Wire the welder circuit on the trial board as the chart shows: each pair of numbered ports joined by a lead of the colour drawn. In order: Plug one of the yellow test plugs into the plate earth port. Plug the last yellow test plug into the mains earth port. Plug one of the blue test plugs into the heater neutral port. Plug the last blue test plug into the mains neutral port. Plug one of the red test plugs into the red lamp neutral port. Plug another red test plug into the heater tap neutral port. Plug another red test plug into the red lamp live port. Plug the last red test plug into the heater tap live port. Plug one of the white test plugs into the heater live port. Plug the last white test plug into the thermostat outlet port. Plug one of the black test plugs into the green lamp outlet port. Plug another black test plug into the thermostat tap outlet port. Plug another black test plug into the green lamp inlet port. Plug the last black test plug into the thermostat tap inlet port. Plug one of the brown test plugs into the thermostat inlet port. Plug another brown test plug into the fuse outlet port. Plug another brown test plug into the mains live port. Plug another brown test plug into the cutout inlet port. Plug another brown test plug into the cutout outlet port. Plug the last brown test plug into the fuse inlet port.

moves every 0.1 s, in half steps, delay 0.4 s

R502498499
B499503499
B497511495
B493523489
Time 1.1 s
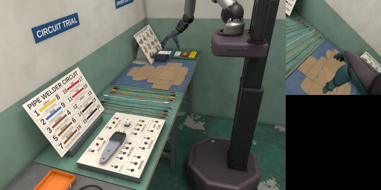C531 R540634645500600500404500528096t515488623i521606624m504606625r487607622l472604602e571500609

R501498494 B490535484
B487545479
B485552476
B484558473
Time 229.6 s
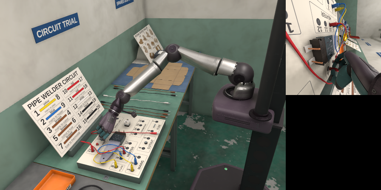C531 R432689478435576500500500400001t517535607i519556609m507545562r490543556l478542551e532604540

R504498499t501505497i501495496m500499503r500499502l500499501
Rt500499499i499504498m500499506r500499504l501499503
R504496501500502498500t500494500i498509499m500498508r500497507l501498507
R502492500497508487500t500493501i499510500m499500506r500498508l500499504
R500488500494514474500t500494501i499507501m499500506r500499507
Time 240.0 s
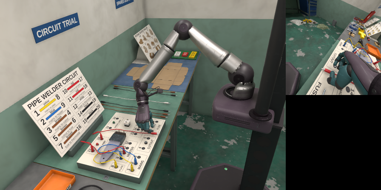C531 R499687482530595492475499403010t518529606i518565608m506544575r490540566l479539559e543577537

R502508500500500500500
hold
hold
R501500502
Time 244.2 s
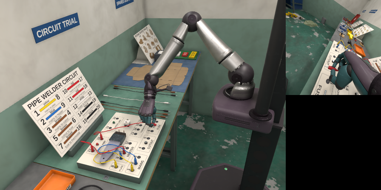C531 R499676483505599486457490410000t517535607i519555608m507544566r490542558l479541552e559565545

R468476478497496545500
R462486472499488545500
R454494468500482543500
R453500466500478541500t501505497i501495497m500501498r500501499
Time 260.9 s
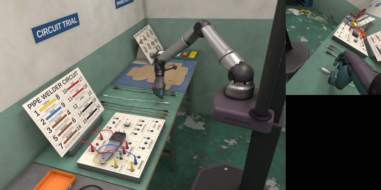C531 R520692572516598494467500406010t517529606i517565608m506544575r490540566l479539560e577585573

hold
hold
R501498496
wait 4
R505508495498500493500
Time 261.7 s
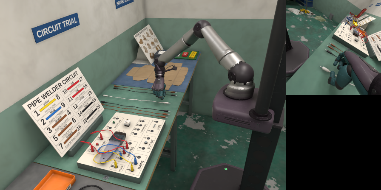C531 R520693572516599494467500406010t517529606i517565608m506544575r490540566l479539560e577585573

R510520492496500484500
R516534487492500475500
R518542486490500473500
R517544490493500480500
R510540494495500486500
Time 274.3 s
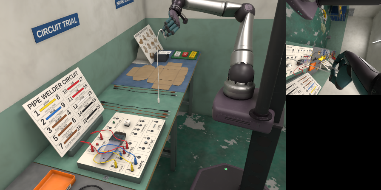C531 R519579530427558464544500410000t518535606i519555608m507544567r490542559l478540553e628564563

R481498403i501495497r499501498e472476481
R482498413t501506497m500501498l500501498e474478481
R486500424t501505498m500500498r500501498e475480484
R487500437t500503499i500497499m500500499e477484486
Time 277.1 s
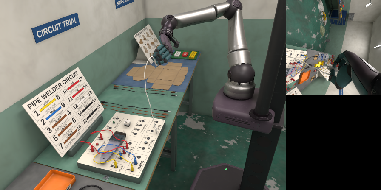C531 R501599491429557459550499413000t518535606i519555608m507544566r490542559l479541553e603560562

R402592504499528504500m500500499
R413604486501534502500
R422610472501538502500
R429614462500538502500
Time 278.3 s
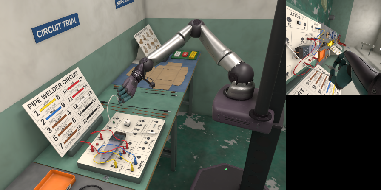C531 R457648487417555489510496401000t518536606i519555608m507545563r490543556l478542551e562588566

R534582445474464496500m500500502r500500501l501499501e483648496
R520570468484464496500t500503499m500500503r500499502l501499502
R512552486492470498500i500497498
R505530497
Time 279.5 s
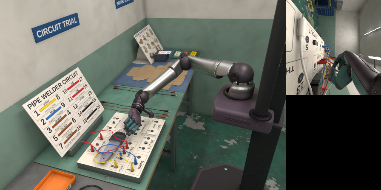C531 R465677467431552449540469414000t518535606i519555608m507545566r490542558l479541553e554630569

hold
hold
R503502497511500505500m500499501r500500501l500500501
R505508495522500510500t500504498i501496498e493472496
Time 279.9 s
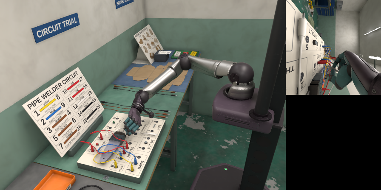C531 R465677467431552450540469414000t518535606i519555608m507545566r490542558l479541553e553630569

R506512491530500514500m500500499r500500499l500500499e489466493
R504512491533500516500
R504516491533500516500r500501499
R504518493529500516500
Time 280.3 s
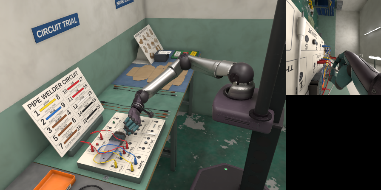C531 R465677467430552451540472413000t518535606i519555608m507544566r490542559l479541553e553628568

R505520495520500509500
R505518497511500505500
hold
hold
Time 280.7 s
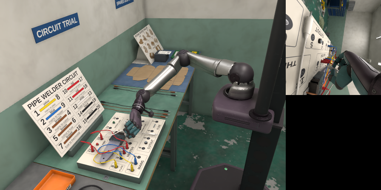C531 R465680465426554461542492410000t518535606i519555608m507544565r490542558l478541552e550620566

R502500500
R502500500
hold
hold
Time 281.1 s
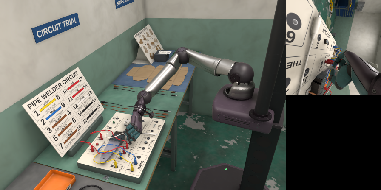C531 R465683465424554465542500409000t518535606i519555608m507544565r490542558l478541552e549619565

R504502501
R506504500
R508508502
R508508502
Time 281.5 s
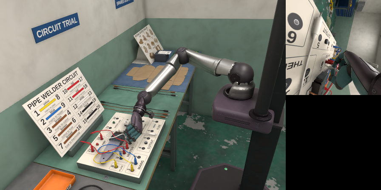C531 R465683465424555465542500409000t518535606i519555608m507544565r490542558l478541552e549619565

R505508503
R505508503
R505508503
R505508503
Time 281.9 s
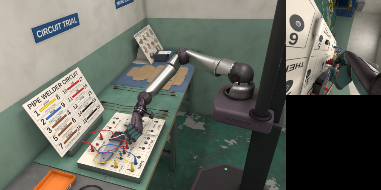C531 R466684465424555465542500409000t518535606i519555608m507544565r490542558l478541552e549620565

R506506501
R506504501
R506504501t501505498i501495497m500500499r499500499e503512505
R505504503t502506498i501494497m500501498l500501499e505514505
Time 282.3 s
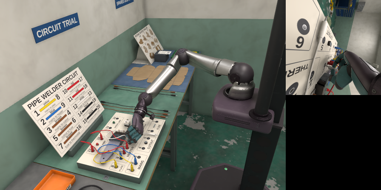C531 R466686465424554465542500409000t518535606i519555608m507544565r490542558l478541552e550621566

R507504504t502507497i501493496r500501498
R511502505t502508497
R513502505t502509496i501492495
R513504505i502491495
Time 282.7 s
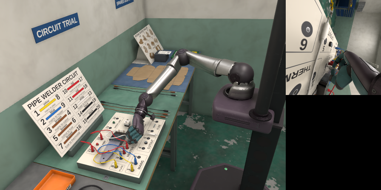C531 R467686466424554465542500409000t517535606i519555608m507544565r490542558l478541552e550623566

R513504505
hold
R505504503
R501506504500500498500
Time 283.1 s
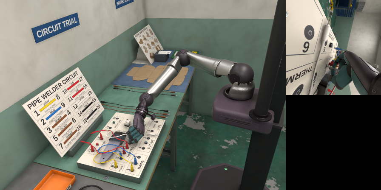C531 R468687466424554465542500409000t517536606i519555608m507545563r490543556l478542551e551623567

R498506501504500491500
R498506500509500482500
R499504496513500474500
R503502497514500470500
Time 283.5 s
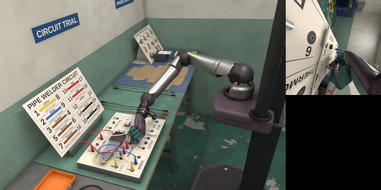C531 R469687467424554465542500409000t517535606i519556609m507545563r490543556l478542551e552623568

R502502499516500469500
R502502500516500469500
R501500502512500478500
hold
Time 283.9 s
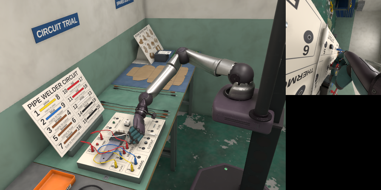C531 R469688467430563467542499409000t517535606i519556609m507545563r490543556l478542551e547614563

hold
R503502503500500498500
hold
hold
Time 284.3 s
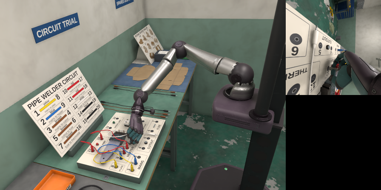C531 R469689467441576473542500409000t517535607i519556609m507545563r490543556l478542551e543605556

R504500501t502508496i501492495r500499500
Rt501502499i500499497m499499504r500500503l501499503
R504498501t501495501i499507499m499498507r500496506l501497505
R504498501500500498500t501493500i499509499m500499507r500498505l500498504
R502494500503502488500t500492501i498509500m500500506r500499504
R500492498508506475500t500496500i499504500m500500505r500500504l500500502
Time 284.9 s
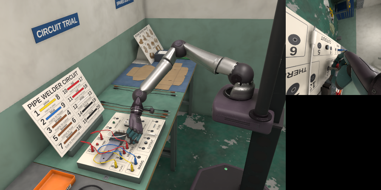C531 R469689467441576473542500409000t517535607i519556609m507545563r490543556l478542551e543605556

R499488498512510468500t500499500m500500503r500500505
R497486495514512462500m500500502r500500505
R497484495514512462500m500500502r499500505l501500502
R497484495514512462500r499500504
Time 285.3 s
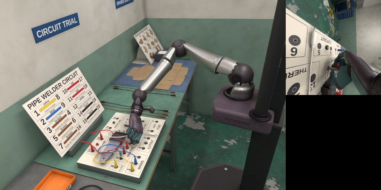C531 R469689467444579474541499409011t518528607i518565608m506544572r490541562l478539556e542602554

R497486497514512462500
R497486497514512462500r500500501l500500501
R497486497514512462500m500501500
R497486497514512462500
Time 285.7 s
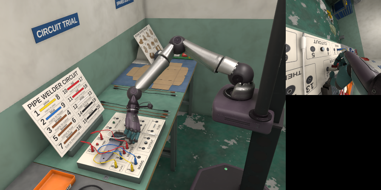C531 R469687467461590483535498406011t518528607i518566608m506543575r490540568l479539558e538594544

R497486497514512462500r500500499
R497488497513510464500r500500498
R499490498509508473500
R500494498506504485500r500500498
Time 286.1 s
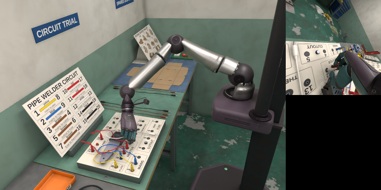C531 R469686467480598492528498404012t518528607i518566608m506544575r490540569l479539560e534592534

Rm499500500
hold
hold
hold
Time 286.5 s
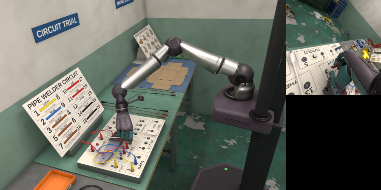C531 R469684466499600499522499403012t518528607i518566608m506544575r490540568l479539560e531593527

Rm500499500
R502500500
R502502500
Rm501500500
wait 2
R499500504t500505500i500495500
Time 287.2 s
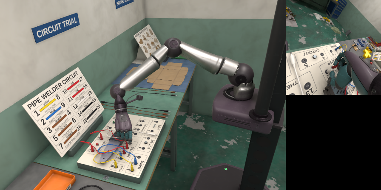C531 R469684466500600500522500402011t518528607i518566608m506543574r490540567l479539560e531593527

R497500505
Ri501495500
Ri501495500
Rt500501500i501495500
Rt500502500i500495500
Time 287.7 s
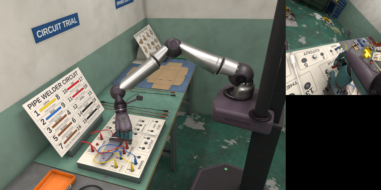C531 R469684467500600500522500402008t518530607i518563608m507543574r490540567l479539560e531593527

Rt500503500i500495500
Rt500503500i500495500
R506500501t500503500i501495500
R510504502t500499499i500499499
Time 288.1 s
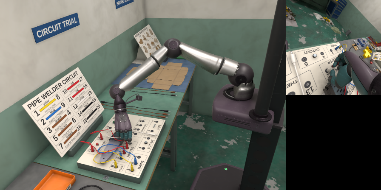C531 R469684467500600500522500403002t518534607i519557608m507543574r490540567l479539560e530594527

R509508504t500505497i501495497m500500499r500500498l500500499
R507512504t501510494i502490493m500500497r500500497l501500497
R501514502t502514493i503487492m500500497
R500516500m500500497r500500497l501501497
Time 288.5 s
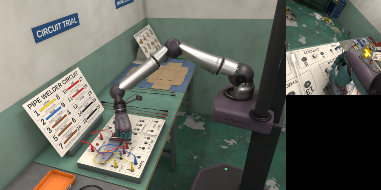C531 R469684467500600500522500402000t518536607i519553609m507543574r490540567l479539560e531593527

R501518496m500500497r500500497
R505518497m500500497r500500497l500500498
R511518499m500500497r500500497l500500498
R512518503
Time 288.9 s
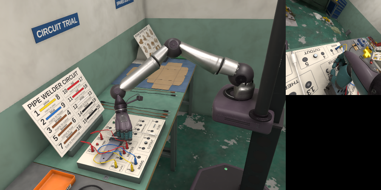C531 R469685467500600500522500402000t518536606i519553608m507543571r490540564l479539557e530594527

R511518507m500500497r500501497l500501498
R508518508
R504516507
R500514506m500501498r500501498l500501498
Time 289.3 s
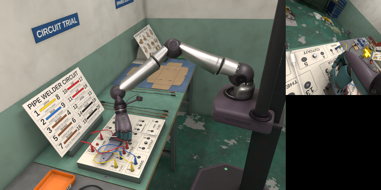C531 R469685466499600500522500402000t518535606i519553607m507544567r490540560l479540554e530594527

R499510504
R502510500
Rr500502499
hold
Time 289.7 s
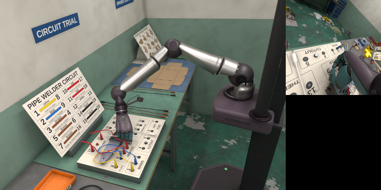C531 R470687467500600500522500402000t518536606i519553608m507544565r490541558l478541553e530594527

hold
R502506500t501512494i502489494l500500501
R504502501t500504498i501498497m499501503r500498503l501499503
Rt500496501i499509500m499500506r500499505l501498507
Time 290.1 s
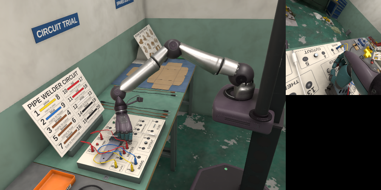C531 R469687467500600500522500402000t518536606i519553608m507545563r490543556l478542551e530595527

R504502501t499493501i498512500m500498509r500498506l500499505
Rt499491502i498512501m500499510l500499502
R504498501t499495500i499506500m500500508r500500502l500500502
R504488499m500501507r500500502
R504476499r500500502
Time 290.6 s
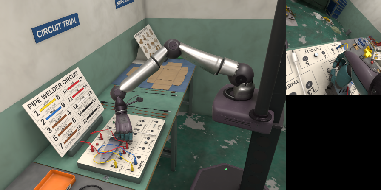C531 R469687467500600500522500402004t518533607i518560607m506544568r490541561l478540557e530595527

R504456499i500499500r500500502l501500501
R502440499r500500502
R502430499m500500499
R502430499m500500498l500499501
